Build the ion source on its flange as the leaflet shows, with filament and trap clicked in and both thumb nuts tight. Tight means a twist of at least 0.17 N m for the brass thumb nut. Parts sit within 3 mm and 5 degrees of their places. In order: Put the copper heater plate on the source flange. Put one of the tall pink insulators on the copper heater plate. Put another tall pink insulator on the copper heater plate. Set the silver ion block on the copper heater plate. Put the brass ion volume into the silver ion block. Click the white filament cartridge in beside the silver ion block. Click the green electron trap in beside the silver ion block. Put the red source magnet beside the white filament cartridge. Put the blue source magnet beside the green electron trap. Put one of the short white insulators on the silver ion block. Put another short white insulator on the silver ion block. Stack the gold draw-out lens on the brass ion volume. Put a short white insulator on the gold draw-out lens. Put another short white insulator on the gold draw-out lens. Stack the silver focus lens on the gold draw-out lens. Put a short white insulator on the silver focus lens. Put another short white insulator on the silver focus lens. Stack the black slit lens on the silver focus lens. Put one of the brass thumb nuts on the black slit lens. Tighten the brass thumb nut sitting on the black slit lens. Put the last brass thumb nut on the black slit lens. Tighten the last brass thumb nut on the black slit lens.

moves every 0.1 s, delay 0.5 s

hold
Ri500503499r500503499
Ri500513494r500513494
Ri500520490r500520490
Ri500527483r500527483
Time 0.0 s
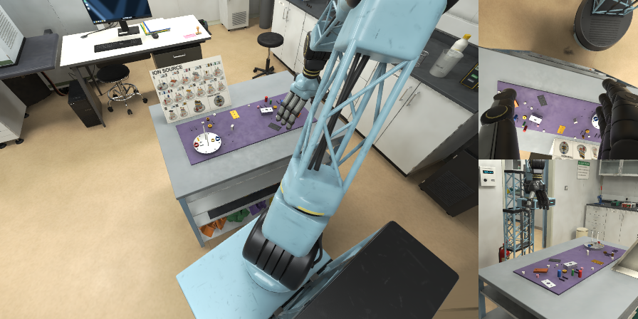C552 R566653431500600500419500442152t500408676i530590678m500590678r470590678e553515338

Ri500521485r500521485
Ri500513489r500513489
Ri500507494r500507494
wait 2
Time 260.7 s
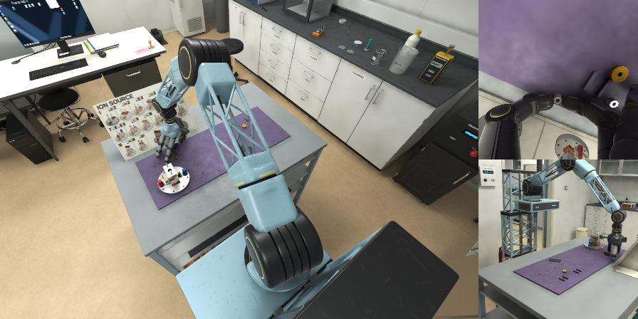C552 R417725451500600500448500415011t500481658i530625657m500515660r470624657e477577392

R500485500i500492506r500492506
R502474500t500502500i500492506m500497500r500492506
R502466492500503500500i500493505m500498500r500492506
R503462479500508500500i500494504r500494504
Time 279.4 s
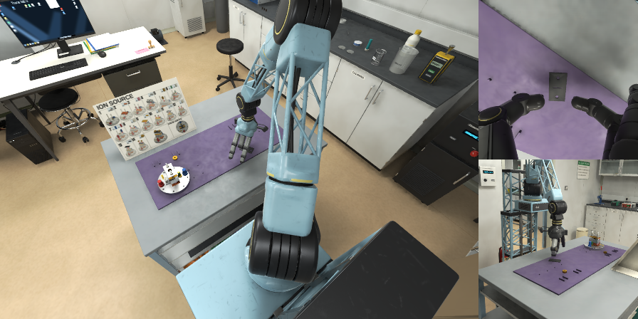C552 R511715442500600500457500410045t500465658i530624657m500533660r470625657e537548384

R500518499
R500524500
R501523501
R501518500
R500512499
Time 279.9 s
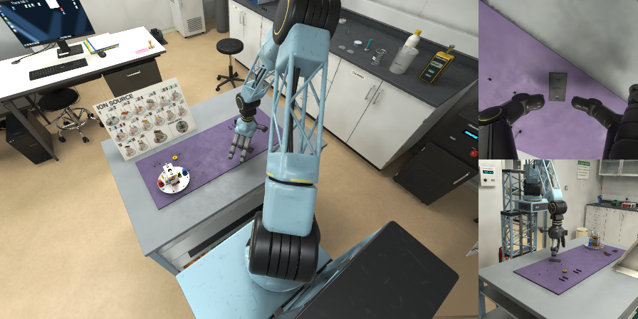C552 R511715442500600500457500410045t500465658i530624657m500533660r470625657e537549384

R500505500
hold
hold
Rt500505500m500497500
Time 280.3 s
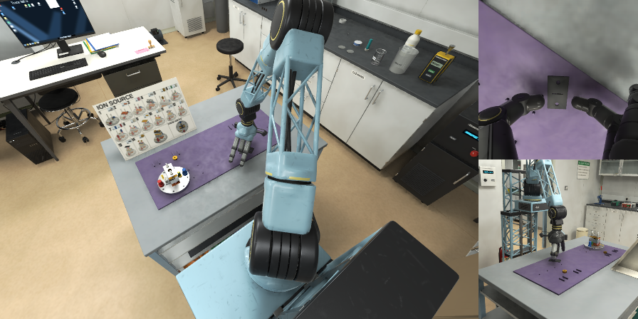C552 R511724442500600500457500410045t500465658i530624657m500533660r470625657e535555389

Rt500507500m500496500
hold
R500502499m500496501
R500502499t500503500m500496501
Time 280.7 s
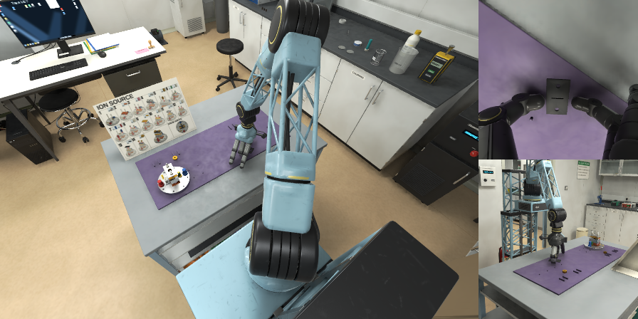C552 R511726442500600500457500410045t500465658i530624657m500533659r470625657e535556390

Rt500498500m500496501
Rm500495500
hold
Rm500495500
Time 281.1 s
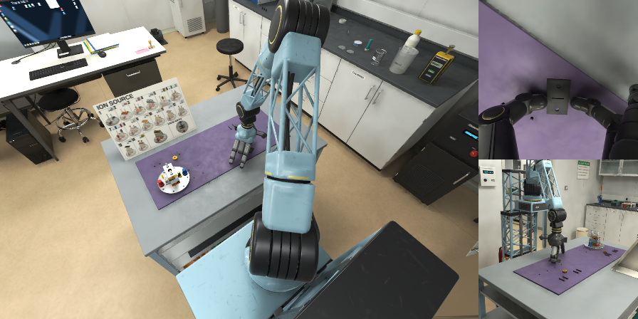C552 R511726442500600500457500410036t500470658i530624657m500530659r470625657e535556390

Rm500496501
Rm500499501
Rt500503500i500498502m500496499r500498502
Ri500495505r500494505
Ri500493506m500495499
Ri500495504r500495504
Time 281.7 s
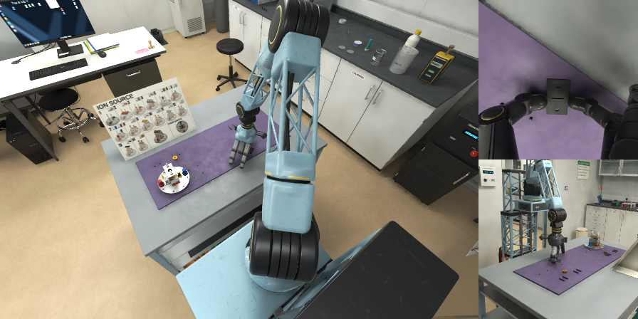C552 R511726442500600500457500410033t500469657i530624657m500525660r470625657e535556390

Rt500503499r500494505
Ri500497502r500493505
R501500500i500496503r500494504
R501495500
R500486500m500495498r500495504
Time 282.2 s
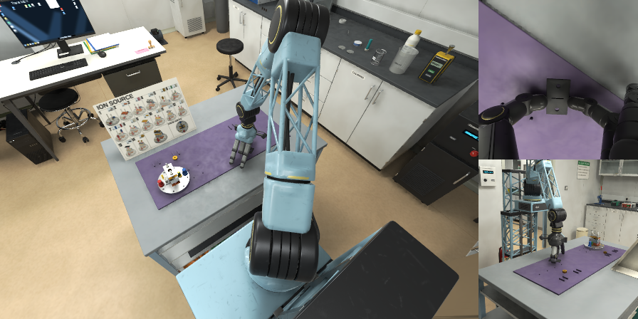C552 R511726442500600500457500410032t500470658i530619662m500525659r470621660e535556390

R499475499t500505498i500497502m500493497r500495504
R493465496500501500500i500497502r500495503
R485458491500503500500t500506498i500496503m500492496r500495503
R473461485500505499500i500495503m500491496r500495503
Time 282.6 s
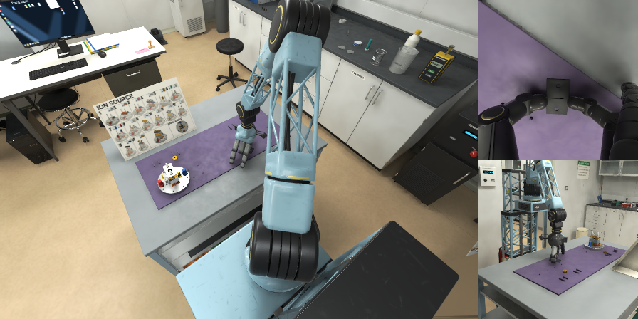C552 R511725441499600500457500410032t500470658i530614665m500525660r470617663e536555389

R461470478500507499500t500507498m500490496r500496503
R454480474499508500500i500496502m500489495r500495503
R452484472499509500500t500508497i500495503m500488495r500495503
R451485471499509500500t500509496i500495503m500487494r500495503
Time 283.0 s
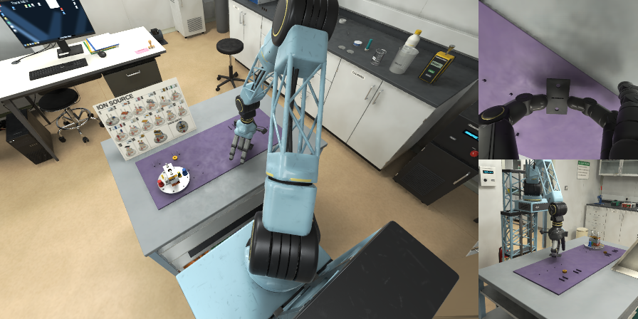C552 R508712440499600500455500410032t500470658i530611668m500525660r470610668e535546382

R450485471500509500500i500494503r500495503
R450486471500509500500t500510496i500495502m500486494r500495503e465486481
R451486472499509500500i500495502m500485493r500495502e466488481
R450486471499509500500i500496502r500496502e468489481
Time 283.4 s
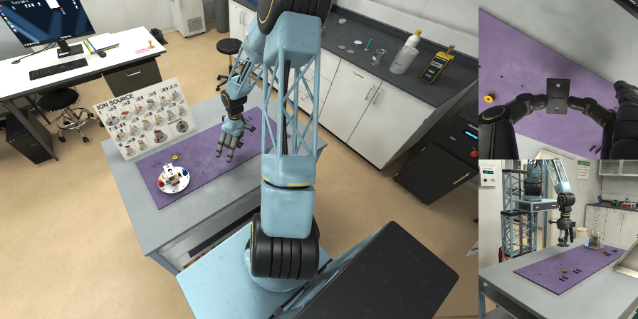C552 R491703430500600500446500416031t500470659i530606671m500525660r470605671e523537374

R451485472500509500500e470490480
R451485471500508501500t500510495i500497501r500498501e471490479
R450486471499508501500e472492480
R450486471499509500500e473493480
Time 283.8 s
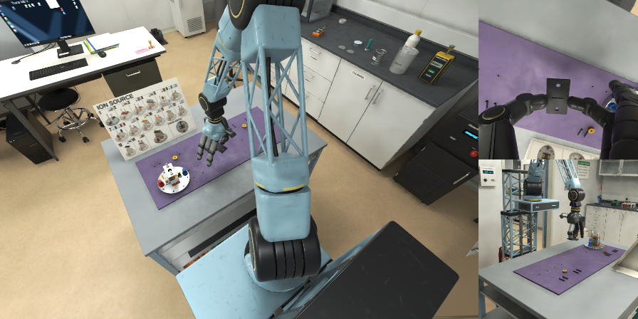C552 R471697419500600500435500424031t500470659i530599674m500525660r470599675e509531367

R451486472500509500500
R454486474500508500500
R458487476500508500500
R464492479499507500500
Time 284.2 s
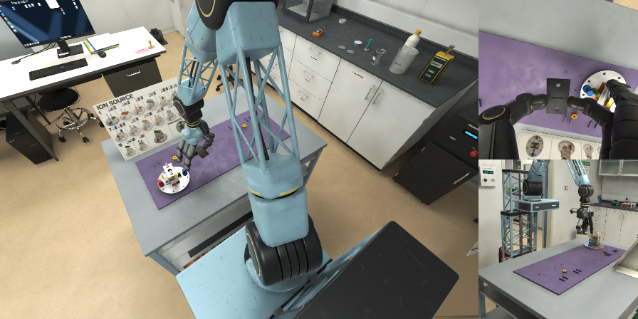C552 R451691408500600500426500432031t500470659i530595676m500525660r470596676e496527359

R470499482500505501500
R478507488500503501500
R486513492500502500500
R493515497
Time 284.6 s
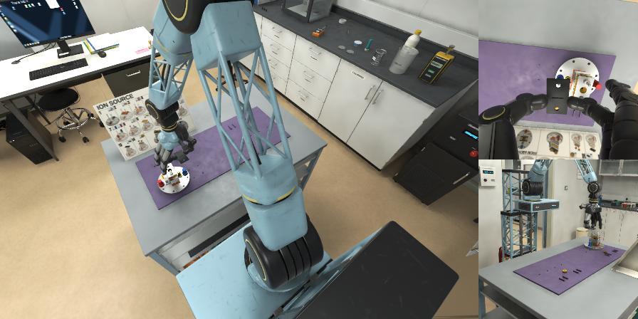C552 R432685397500600500419500442031t500470659i530594676m500525660r470596676e486525351

R497515498
R501511499
R501506499
R501501500500501501500
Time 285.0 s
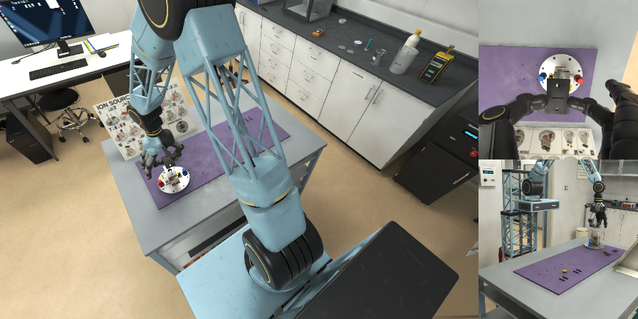C552 R422687391500600500415500447031t500470659i530594676m500525660r470596676e480527349

hold
hold
hold
hold
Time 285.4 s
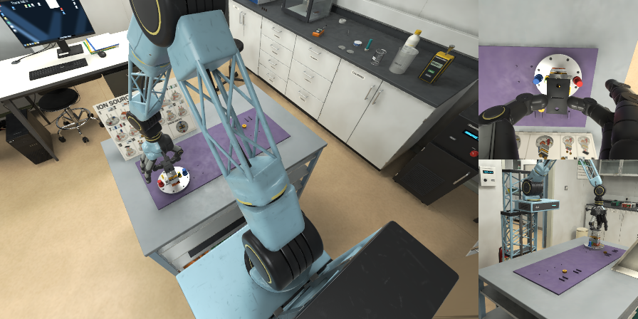C552 R422692391500600500415500447031t500470659i530594676m500525660r470596676e477529351

hold
hold
hold
R499505501500500499500
R499510501
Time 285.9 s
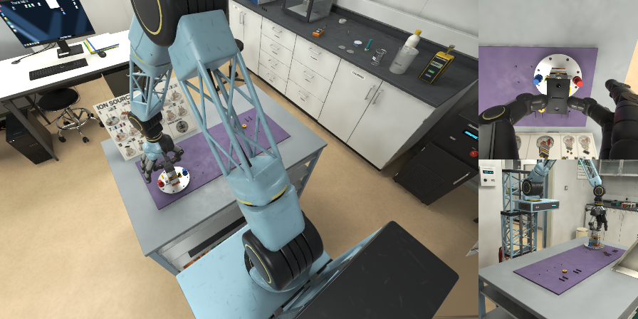C552 R422692391500600500415500447031t500470659i530594676m500525660r470596676e477529351

R499513501500499499500i500500501m500486494r500499500
R500511500
R501507500
R500504501
R499502501
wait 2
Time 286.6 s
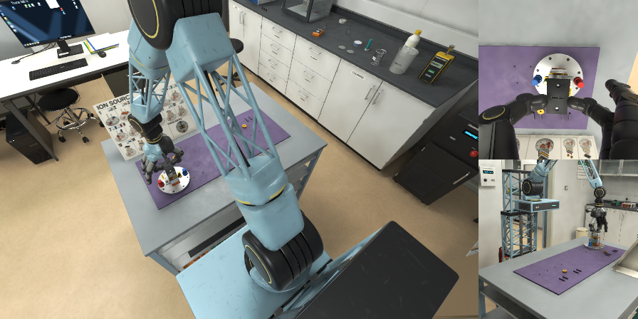C552 R422696391501600500415501447031t500470659i530595676m500525660r470595676e475532353

R499501499
R500501499
hold
R501501500
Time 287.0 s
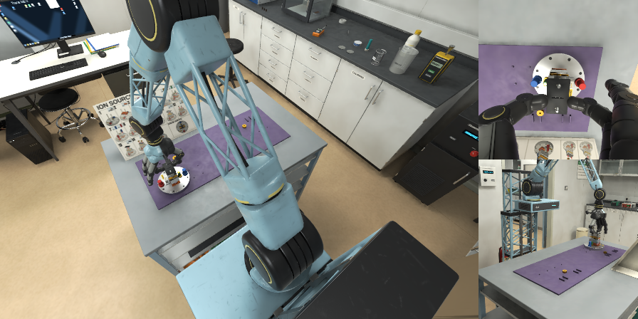C552 R421698391501600500415501447031t500471659i530595677m500525660r470594676e474533354

hold
R500501500
hold
hold
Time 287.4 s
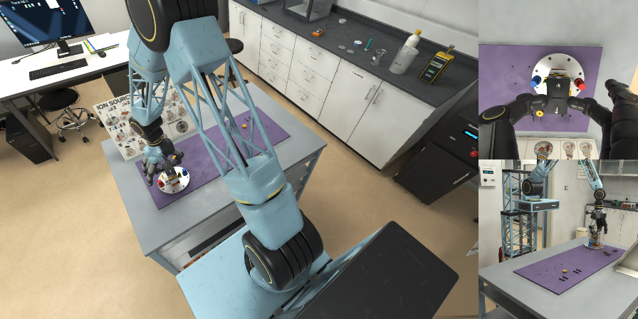C552 R421698391501600500415501447031t500471659i530595677m500525660r470594676e474533354

hold
hold
Rt500505497m500493497
Rt500501500m500499500
R500499500t500499500m500501500
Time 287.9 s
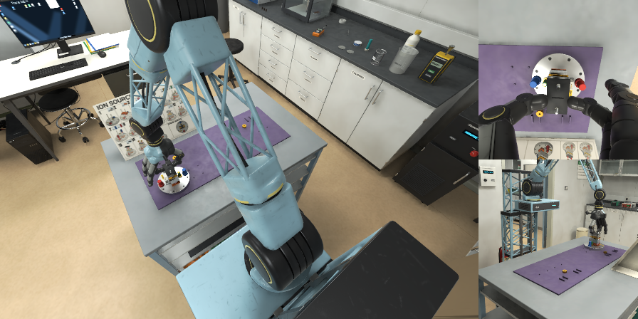C552 R421698391501600500415501447031t500471659i530595677m500525660r470594676e474533354

hold
Rt500498500m500502500
Rt500497500i500509496m500504500r500509496
Ri500517491m500504500r500519490
Ri500517490r500520488
Ri500514491r500517488
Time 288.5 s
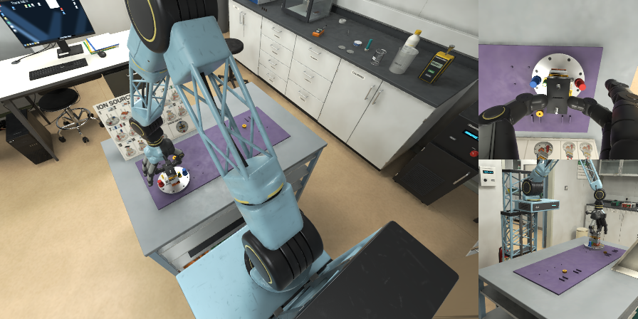C552 R421698391501600500415501447032t500470659i530595677m500526660r470594676e474533354

Ri500512491r500512491
Ri500510491r500509493
Ri500508493
R501493500t500500499
R502481501r500501499
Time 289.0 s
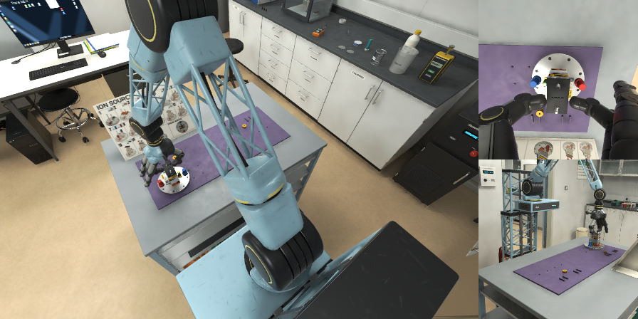C552 R421698391501600500415501447039t500468658i530611668m500530660r470613666e474533354

R506472507
R514471515
R524482526t500501500m500499499
R533496535t500503499i500498502m500495498r500498501
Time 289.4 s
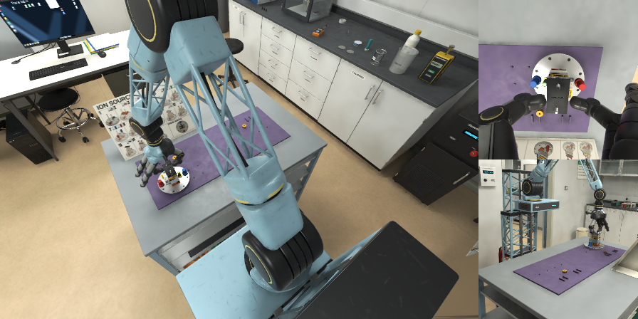C552 R421698391501600500415501447039t500467658i530623658m500530660r470624658e474532354

R538507541t500502500i500499500m500498500r500501500
R539511543t500502500i500499500m500498500r500501500
R539512543t500505499i500496504m500494498r500497503
R540512543t500499500i500502499m500499500r500499500
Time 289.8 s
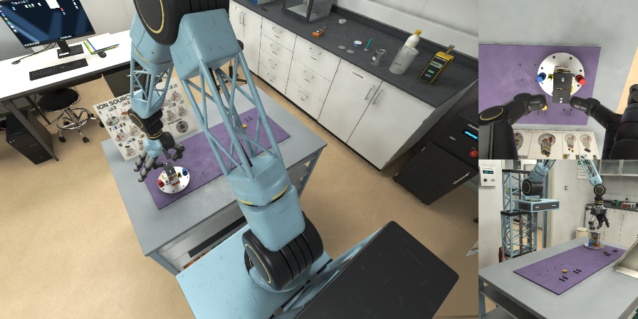C552 R425688395501600500416501446039t500467658i530625657m500530660r470624657e482527352

R541513544t500500501m500502501r500501499
R541512543t500499501r500503497
R540512543
R540512543r500505496e520516522
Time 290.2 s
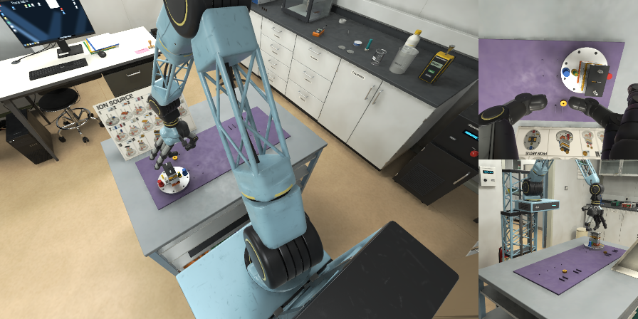C552 R440690411501600500415500447034t500470657i530623658m500527660r470625656e491531361

R540512543r500505496e520517522
R540512543e521518522
R540512543r500503497e523520522
R540513543e523521522
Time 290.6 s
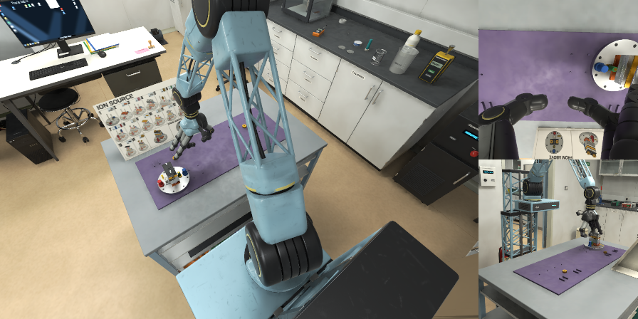C552 R456695428501600500416500446034t500470658i530624657m500527660r470620661e500537371

R540512543e524523522
R539512543e523523521
R539512542e523525520
R537512541e521525518
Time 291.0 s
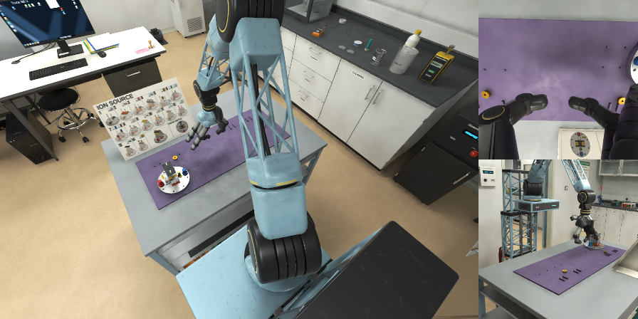C552 R473700446501600500416500447034t500470658i530624657m500528660r470624658e509544380

R535510538e519525516
R531509533500500501500e517523514
R526509528e514520512
R522509523e511518510
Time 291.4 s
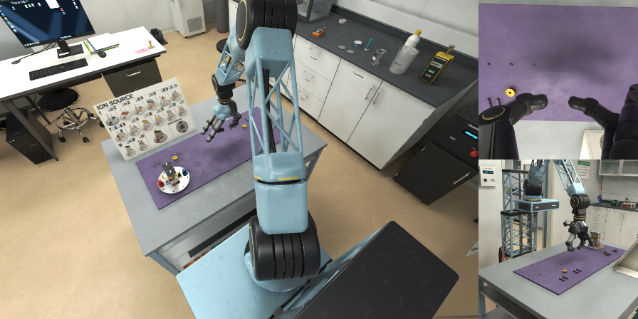C552 R489705463501600499415500447034t500470658i530624657m500528660r470625657e519554389

R515510516e507515508
R508512509e504512506
R503510504e501508504
R501506501e499503501
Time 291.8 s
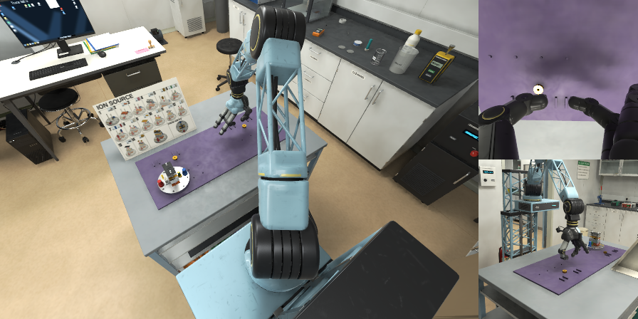C552 R503709478500600499416499446034t500470658i530624657m500528660r470625657e526564395

Re499500500
hold
hold
hold
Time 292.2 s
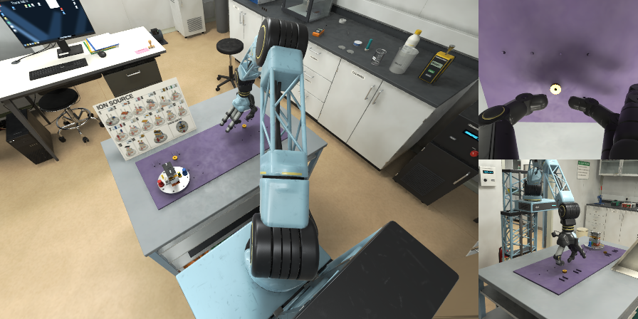C552 R508714484499600499416499447034t500470658i530624657m500528660r470625657e529570398

R500509500
R500518501
R499524501
R500521502
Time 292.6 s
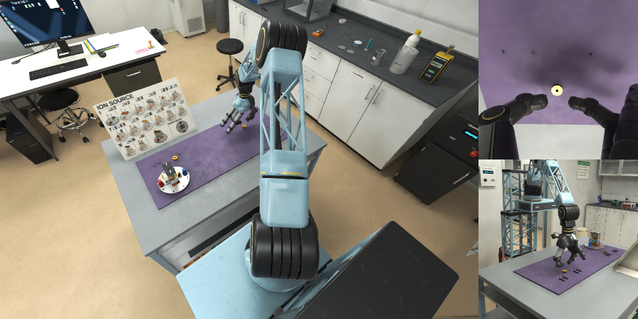C552 R508715484500600499415499447034t500470658i530624657m500528660r470625657e528570398

R500516499
R500511500
R500506499
hold
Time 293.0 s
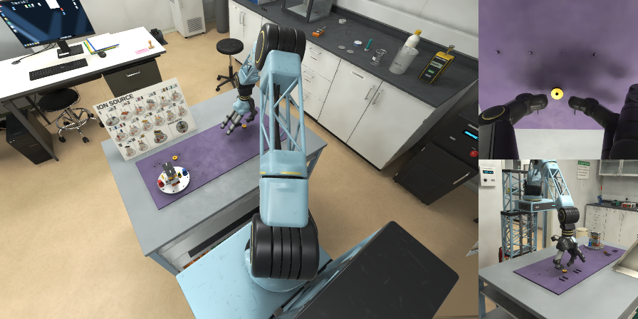C552 R508720484500600499415499447034t500470658i530624657m500528660r470625657e528574400

hold
Rt500502500m500498500
Rt500505500m500495500
hold
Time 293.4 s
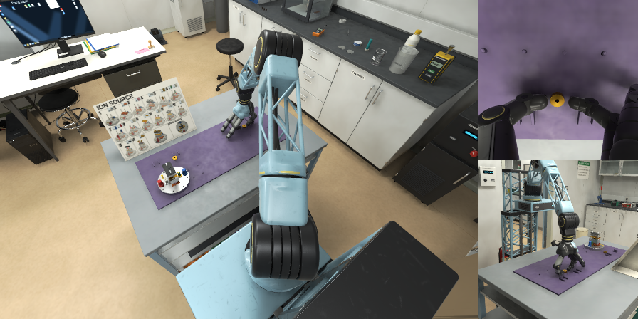C552 R508725484500600499415499447034t500470658i530624657m500528660r470625657e528578402

Rt500504500m500495500
Rt500503500m500495500
Rt500503500m500495500
Rt500498500m500495500
R499501500t500500499m500497499r500499501
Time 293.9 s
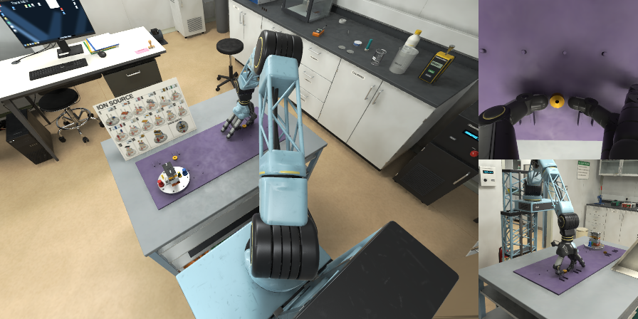C552 R509725484500600500415499447029t500473658i530624657m500525660r470625657e528577402

Rt500503498i500496503m500495497r500493506
Rt500506497i500492507m500492495
R500498500m500493496r500492506
R500493500t500507498i500492506m500492497r500492506
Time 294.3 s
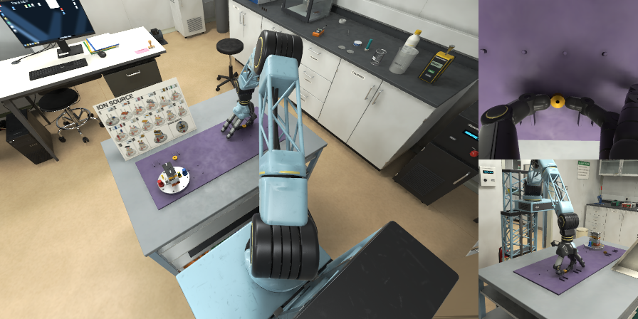C552 R509725484500600500415500447022t500475658i530624657m500520660r470625657e528577402

R501484500t500506498i500491507r500492506
R500474500t500504499i500492506m500494498r500492505
R496463495500499500500t500502500i500493505m500496499r500492505
R489455487500496500500i500499501r500492505
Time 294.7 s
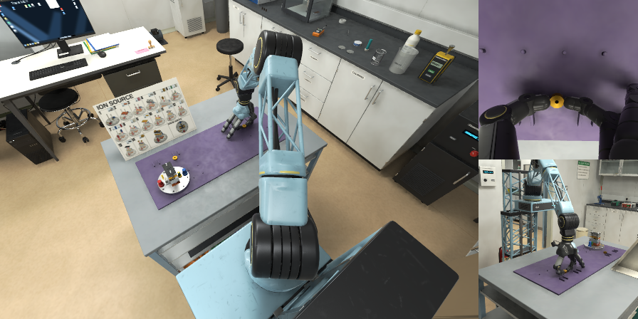C552 R508726484500600499415499447020t500475657i530620661m500518659r470620661e528577402

R480458476500491500500m500496498r500493504
R471469465500487500500i500503498r500495503
R465482458500485500500m500494497r500496502
R462490455499484500500t500504498i500500499r500496502
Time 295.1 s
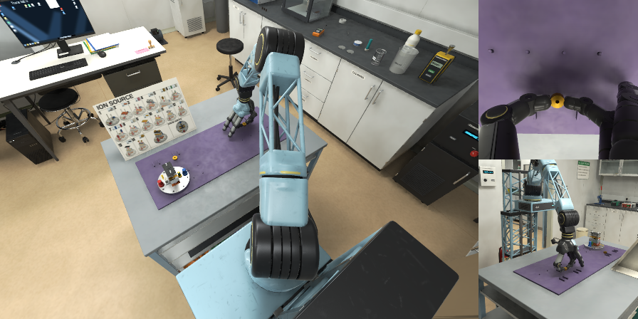C552 R508718484500600500416500446019t500476657i530611669m500519660r470610668e528571399

R461493453499484500500i500498501m500493497r500495502
R462494453499484500500t500505498i500497502m500492496r500495502
R461493454499484500500t500505498i500493504m500491496
R462494454499483500500i500494503m500491495r500498501
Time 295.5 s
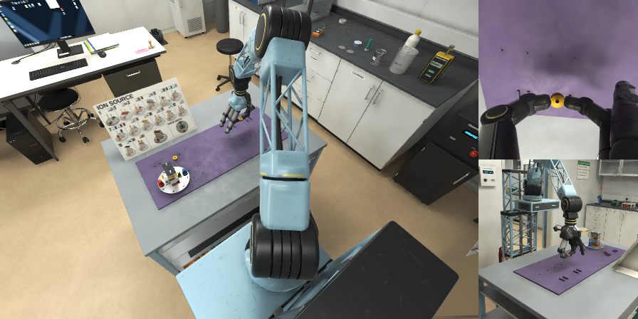C552 R499704473500600501423500436020t500476658i530610669m500519660r470602673e525555390

R462494454499483500500t500506497m500490495
R462494454500484500500i500496502r500499501
R462493454500484500500i500494503m500490496
R461493453499483500500t500504499m500493498r500499501
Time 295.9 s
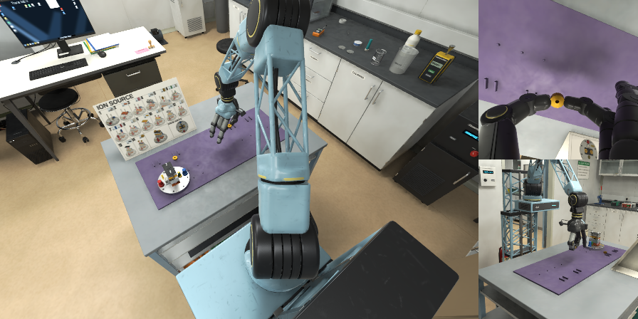C552 R484701455500600500440500420019t500476658i530608670m500519660r470597675e519546383

R462494453499483500500i500496502m500494498
R462494454499484500500t500503499i500499500r500502499
R462494454499484500500t500504499r500502499
R461493454499484500500t500503499i500501499m500494497r500503498
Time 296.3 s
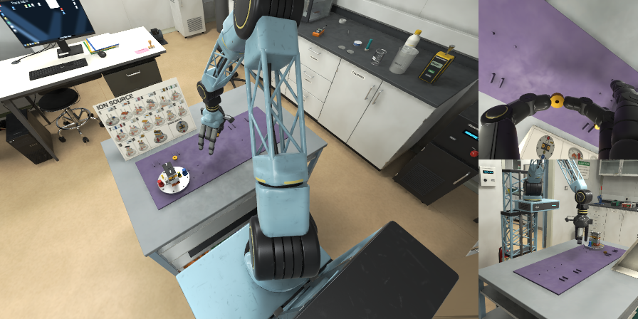C552 R468698436500600501460501408019t500476657i530601673m500518660r470595676e512539376

R463494455499484500500i500503498m500495497r500504498
R464494456500484500500i500504498r500504498
R467495460500486501500m500494497
R470495464499487501500m500495498
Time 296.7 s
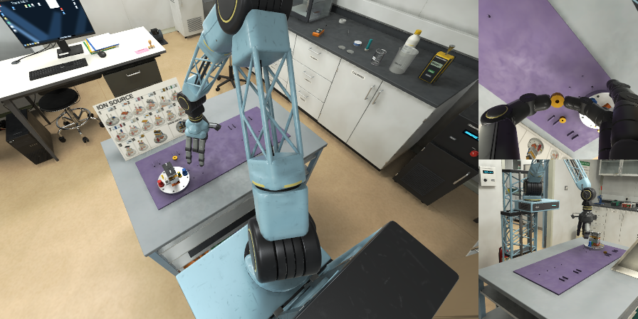C552 R453696418500600500482500402019t500476658i530596676m500519660r470596676e504534370

R475496470499489500500m500494498
R479496474499491500500i500501500m500495498r500501499
R483499479500493500500r500502499
R489502486500495500500i500501499
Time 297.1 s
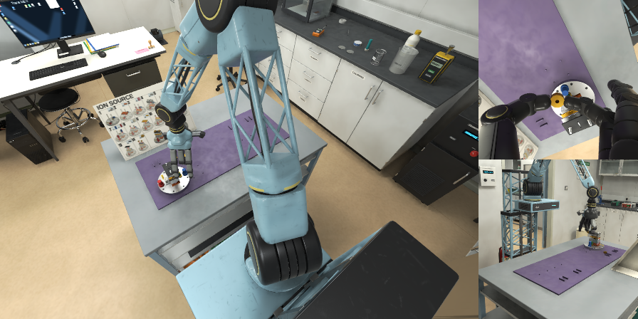C552 R437693400500600501505501400020t500476658i530600674m500519660r470600674e497531364

R494504493
hold
hold
hold
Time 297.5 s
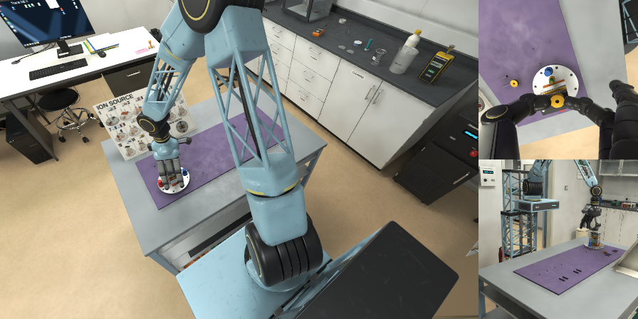C552 R428692388500600500519500402020t500476658i530601673m500519660r470601673e492530361

hold
hold
hold
R500500500
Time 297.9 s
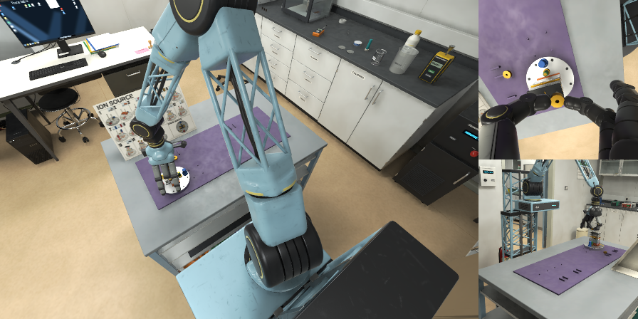C552 R425693385500600500523500403020t500476658i530602672m500519660r470602672e490531361

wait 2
R500502500
R500504500
R499506500
R498505499
R499504499
R500504500
R501504500
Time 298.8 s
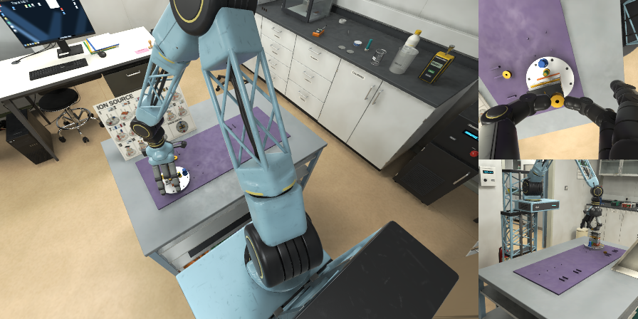C552 R425694385500600500522500403020t500476658i530602672m500519660r470602672e490532362

R500504500
R500503500
Rm500494497
Ri500499501m500494497r500499501
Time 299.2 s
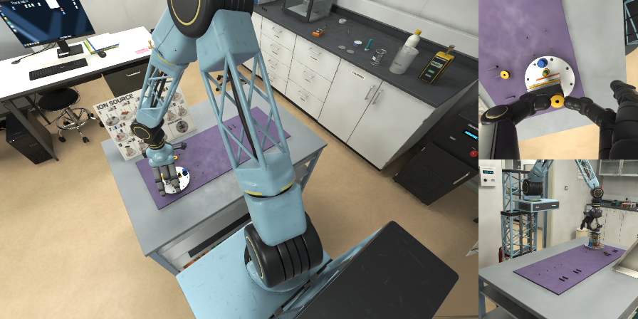C552 R425696385500600500522500403020t500476658i530602672m500519660r470602672e489533363

Ri500498502r500497502
Ri500499501m500495498r500498501
Rr500500499
Ri500501499
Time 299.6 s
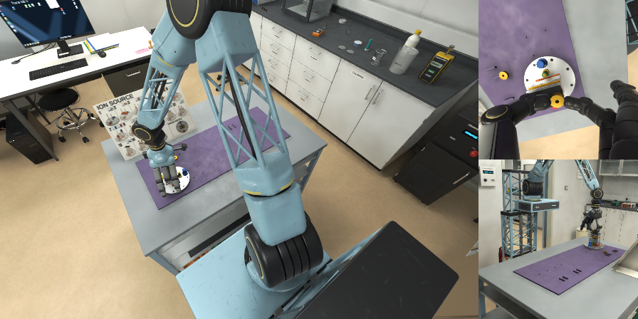C552 R425697385500600500522500403019t500476658i530602672m500519660r470602673e488533363

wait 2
R500500500500522500500t500503499i500502499r500502500e490496490
R500500501500544500500i500503499r500503499
R499500500500556500500
R499500501500558500500i500499500m500494497r500499500
